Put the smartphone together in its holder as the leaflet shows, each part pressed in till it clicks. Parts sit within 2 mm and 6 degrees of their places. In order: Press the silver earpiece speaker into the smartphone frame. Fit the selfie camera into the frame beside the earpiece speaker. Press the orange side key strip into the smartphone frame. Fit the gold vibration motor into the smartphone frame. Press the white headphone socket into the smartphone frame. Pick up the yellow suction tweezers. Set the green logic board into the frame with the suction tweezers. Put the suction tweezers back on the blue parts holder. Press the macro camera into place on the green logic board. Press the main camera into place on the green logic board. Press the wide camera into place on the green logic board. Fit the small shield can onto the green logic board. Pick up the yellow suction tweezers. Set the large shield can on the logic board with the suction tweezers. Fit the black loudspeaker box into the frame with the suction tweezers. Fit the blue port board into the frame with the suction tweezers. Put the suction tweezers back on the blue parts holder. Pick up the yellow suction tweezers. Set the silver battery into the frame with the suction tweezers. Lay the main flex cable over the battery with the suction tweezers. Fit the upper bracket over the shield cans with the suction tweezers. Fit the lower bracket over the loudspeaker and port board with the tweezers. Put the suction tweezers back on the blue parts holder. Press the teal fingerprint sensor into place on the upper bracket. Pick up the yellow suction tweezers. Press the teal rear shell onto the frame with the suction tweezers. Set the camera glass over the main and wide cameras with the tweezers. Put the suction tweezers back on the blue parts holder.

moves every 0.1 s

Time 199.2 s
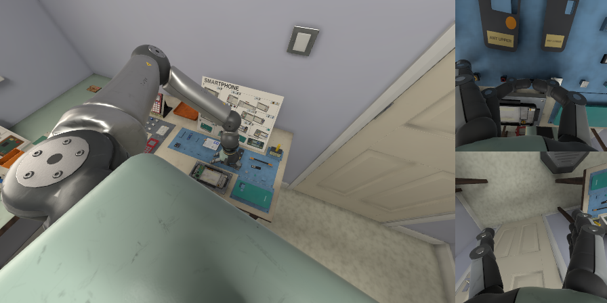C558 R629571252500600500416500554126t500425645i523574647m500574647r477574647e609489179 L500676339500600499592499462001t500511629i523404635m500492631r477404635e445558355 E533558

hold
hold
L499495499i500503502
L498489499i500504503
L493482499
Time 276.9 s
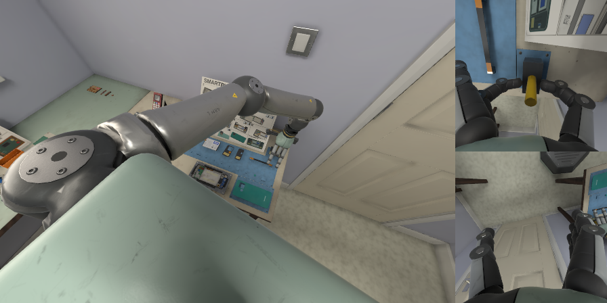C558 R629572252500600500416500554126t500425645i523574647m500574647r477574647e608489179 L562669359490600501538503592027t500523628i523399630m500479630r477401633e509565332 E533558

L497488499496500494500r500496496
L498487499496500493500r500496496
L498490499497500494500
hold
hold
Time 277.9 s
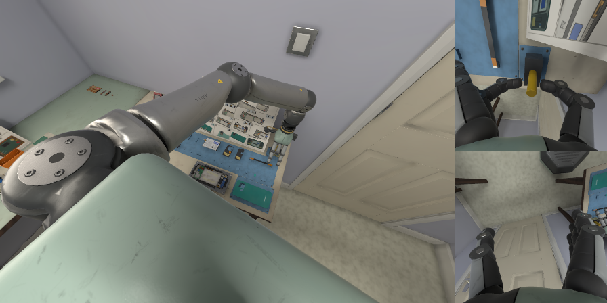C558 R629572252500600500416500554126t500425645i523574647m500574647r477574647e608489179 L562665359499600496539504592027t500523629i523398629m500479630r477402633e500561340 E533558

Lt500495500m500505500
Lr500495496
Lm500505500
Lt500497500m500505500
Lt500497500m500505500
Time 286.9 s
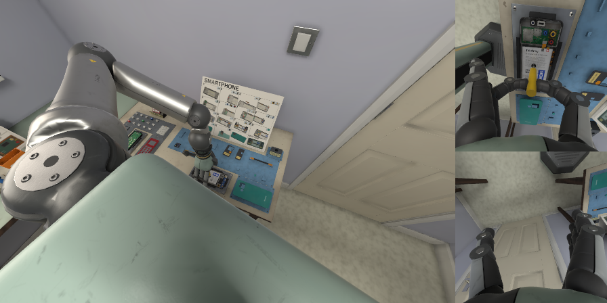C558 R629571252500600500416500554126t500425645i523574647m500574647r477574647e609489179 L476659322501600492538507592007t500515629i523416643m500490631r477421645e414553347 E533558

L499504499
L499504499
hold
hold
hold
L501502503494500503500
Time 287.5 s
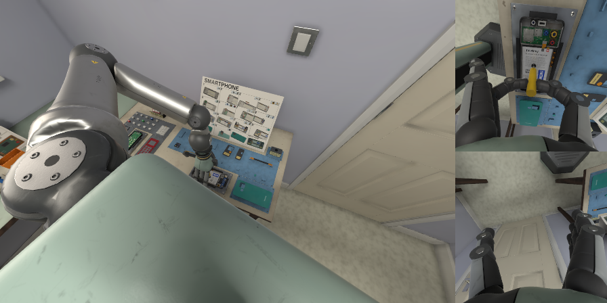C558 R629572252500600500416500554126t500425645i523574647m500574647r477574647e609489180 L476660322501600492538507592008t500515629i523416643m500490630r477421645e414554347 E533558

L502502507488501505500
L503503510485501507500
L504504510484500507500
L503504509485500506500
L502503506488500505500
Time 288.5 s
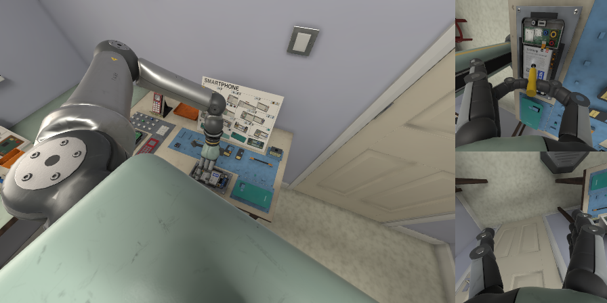C558 R629571252500600500416500554126t500425645i523574647m500574647r477574647e609489179 L478660326488591461536540584007t500515629i523416643m500490631r477421645e426554352 E533558

L500493499501501499500t500480487m500531472r500501500
L502494497504508496500
L504496495507516492500e499494500
L506497493509524487500e497493500
L507497492511531484500
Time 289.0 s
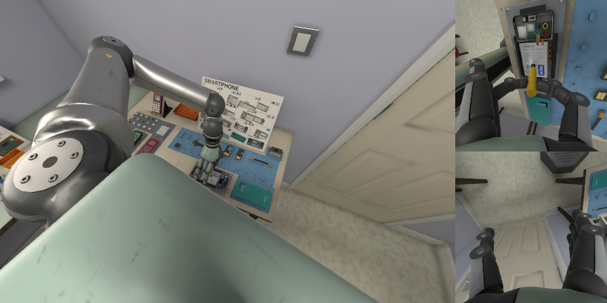C558 R629572252500600500416500554126t500425645i523574647m500574647r477574647e609489179 L480658325492596472558527577007t500515629i523416643m500490631r477422645e424551351 E533558

L508497492511534482500
L508498491509534482500
L508499491507534480500
L507500492505534478500
L507501493504532476500
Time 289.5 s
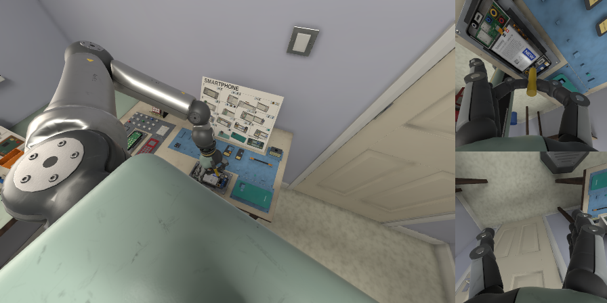C558 R629572252500600500416500554126t500425645i523574647m500574647r477574647e609489179 L485658321512598486594493533007t500515629i523416643m500490631r477422645e410553346 E533558

L507501493504531475500
L507501493504529475500
L507501493505527475500
L505501495506521478500
L504501496505515484500
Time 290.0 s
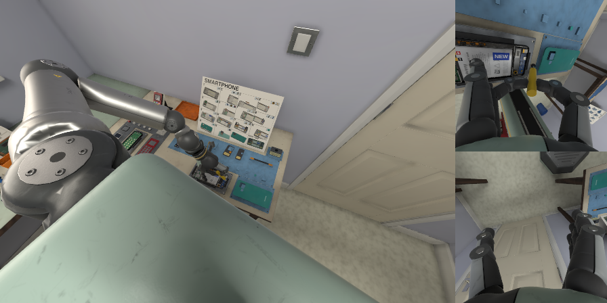C558 R629572252500600500416500554126t500425645i523574647m500574647r477574647e609489180 L490658318546586479584450479007t500515629i523416643m500490631r477422645e393556332 E533558

L502504497503508491500
L500508499
L498512500
L497513500
L497513500t500480485m500530474
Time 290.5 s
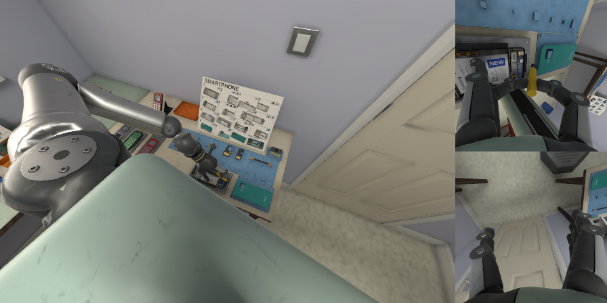C558 R629572252500600500416500554126t500425645i523574647m500574647r477574647e609489180 L491661318553582478576443468007t500515629i523417643m500490631r477423645e392557332 E533558

hold
hold
hold
L498500500
L499490501
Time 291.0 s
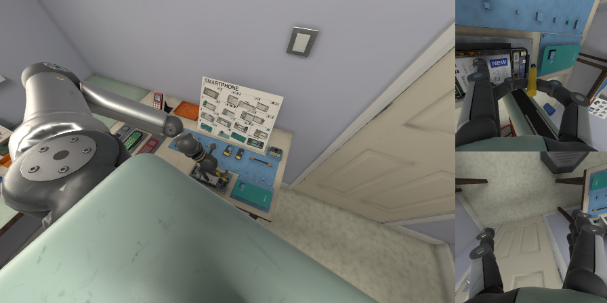C558 R630572253500600500416500554126t500425645i523574647m500574647r477574647e609489181 L490661318550584480578446468008t500515629i523419645m500490631r477424646e392557333 E533558

L508482504495498497500
L516480507495494501500
L522485510494488506500
L525492511492483510500
L526497512491480513500
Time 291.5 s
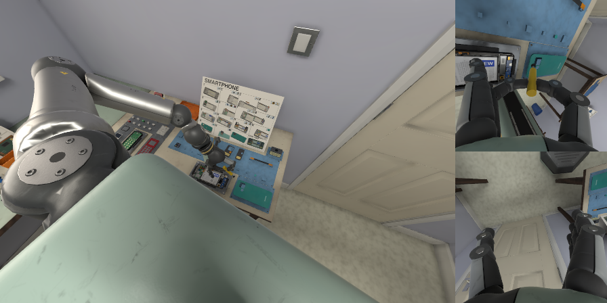C558 R629572252501600500416500554126t500425645i523574647m500574647r477574647e609489180 L499654322548585479585449487008t500515629i523416643m500490631r477423645e399556338 E533558

L526498513492478514500
L526498513493476514500
L525498512493476514500
L525498511494476514500
L525499512495475514500
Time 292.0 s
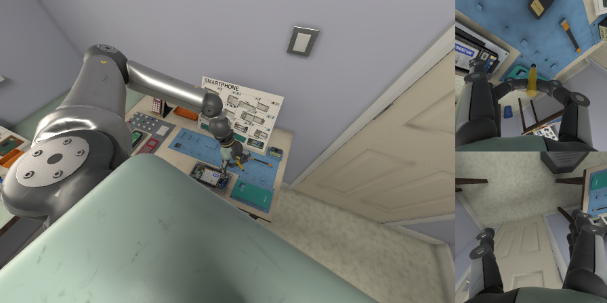C558 R629572252501600500416500554126t500425645i523574647m500574647r477574647e609489179 L512653329532593483591474532008t500515629i523416643m500490631r477422645e423555351 E533558

L526499512496475514500
L525499512497475513500
L525499512498474513500
L524499512499474513500
L525499511500475512500
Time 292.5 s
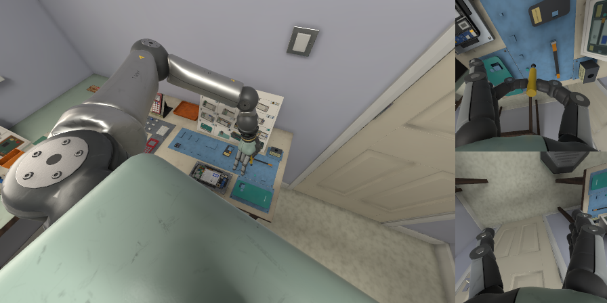C558 R629572252500600500416500554126t500425645i523574647m500574647r477574647e609489179 L526653337514598489569499573007t500515629i523416643m500490631r477422645e449555356 E533558

L524500511500477511500
L524502512501480509500
L524504513502483507500e542500494
L520506511501489505500
L516507509501495502500
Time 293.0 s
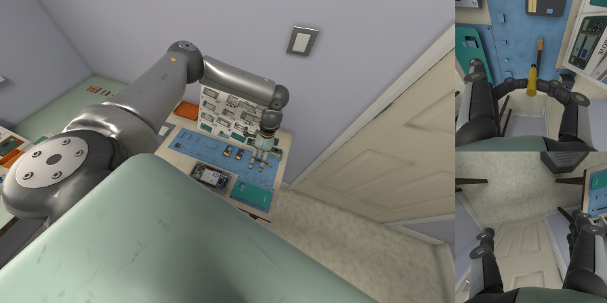C558 R629572252500600500416500554126t500425645i523574647m500574647r477574647e608489179 L538655344501600492540507591007t500515629i523416643m500490631r477422645e470555354 E533558

L508505505
hold
hold
hold
hold
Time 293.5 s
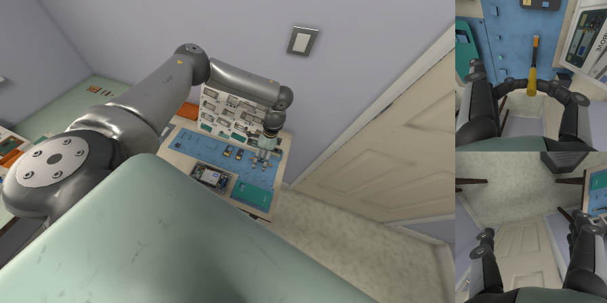C558 R629572252500600500416500554126t500425645i523574647m500574647r477574647e609489179 L541657345501600493539506592007t500515629i523416643m500490631r477422645e473556353 E533558

hold
hold
hold
hold
L497506500
L497511500
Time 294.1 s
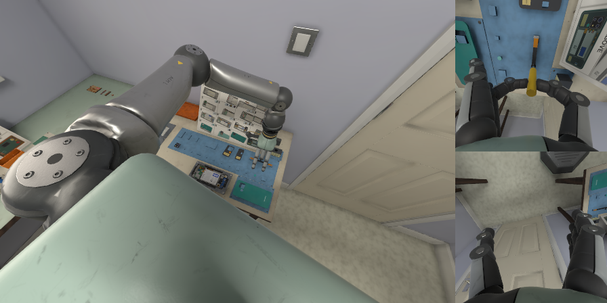C558 R629572252500600500416500554126t500425645i523574647m500574647r477574647e609489179 L540659345501600493539506592007t500515629i523416643m500490631r477422645e473557353 E533558

L497512499
L499508499
L499507500
L498505500
hold
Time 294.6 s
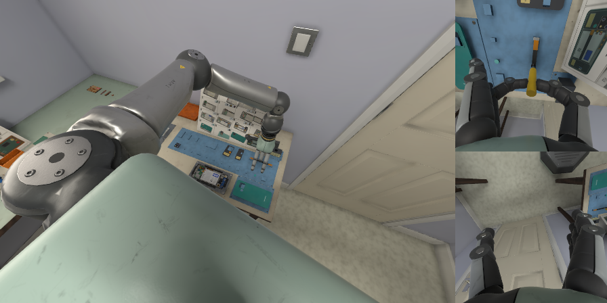C558 R629572252500600500416500554126t500425645i523574647m500574647r477574647e609489179 L540662345501600493539506592008t500515629i523416643m500489630r477422645e474559353 E533558

hold
L498503500
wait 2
L498500499
L499497499
L499497500
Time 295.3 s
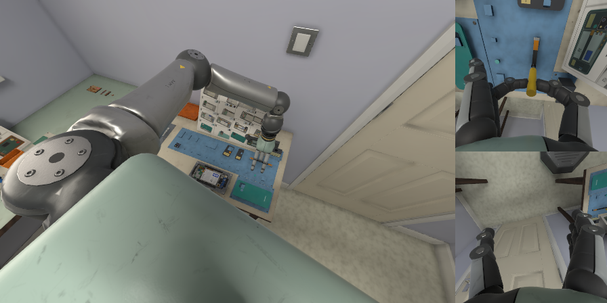C558 R629572252500600500416500554126t500425645i523574647m500574647r477574647e609489179 L540662345501600493539506592007t500515629i523416643m500490631r477422645e474559353 E533558

hold
L499501500
L498504500
L498504499
hold
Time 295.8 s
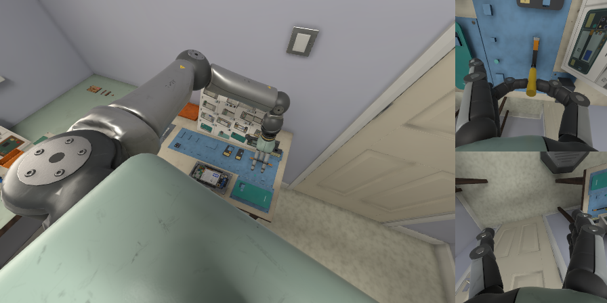C558 R629572252500600500416500554126t500425645i523574647m500574647r477574647e609489179 L540662346502600493539506592008t500515629i523416643m500489631r477422645e474559353 E533558

hold
hold
L498496500
L496488499
L490480497
